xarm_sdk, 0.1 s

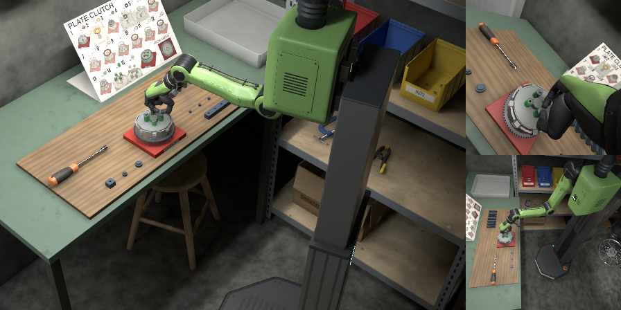R 542 -193 968, -9 -6 -99, 100 -2 -8, 0, tips 18 35 107, 19 56 108, 6 45 63, -10 43 56. Base. Camera -223 1238 2317, 24 -68 -69, -93 -37 4
arm.set_servo_cartesian([542.2, -192.7, 968.2, -175.1, 3.5, 89.1])
arm.set_gripper_position(0)
arm.move_thumb(17.7, 35.2, 106.6)
arm.move_index(18.6, 55.8, 108.0)
arm.move_middle(6.4, 44.6, 62.8)
arm.move_ring(-10.0, 42.5, 55.8)
base.move(0.0, 0.0, 0.0)

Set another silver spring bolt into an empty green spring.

arm.set_servo_cartesian([542.3, -192.7, 968.0, -175.1, 3.5, 89.1])
arm.set_gripper_position(34)
arm.move_thumb(17.7, 32.2, 107.6)
arm.move_index(18.6, 58.8, 108.0)
arm.move_ring(-10.0, 42.6, 55.7)
